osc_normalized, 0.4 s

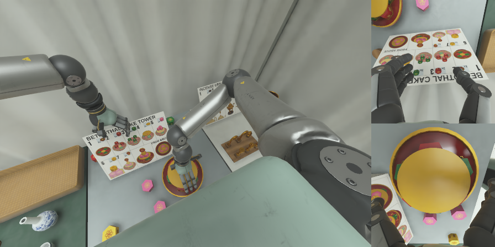R 319 -106 114, 2 1 -100, -100 -1 -2, 126, tips 0 -102 125, 23 101 129, 0 102 129, -23 102 129. L 546 125 313, 0 1 -100, 17 99 1, 84, tips 0 51 145, 23 -50 147, 0 -50 147, -23 -49 147. Base. Camera 124 -32 788, 56 -26 -79, -42 -91 0

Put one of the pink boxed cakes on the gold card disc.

[0.072, 0.453, 0.062, -0.004, 0.005, 0.285, -1.00, 0.000, 0.000, 0.000, 0.000, 0.000, 0.000, 0.000, 0.000, 0.000, 0.000, 0.000, 0.000, -0.001, -0.002, 0.001, 0.000, 0.000, 0.000, -0.34, 0.000, 0.000, 0.000, 0.000, 0.000, 0.000, 0.000, 0.000, 0.000, 0.000, 0.000, 0.000, 0.000, 0.000, 0.000]
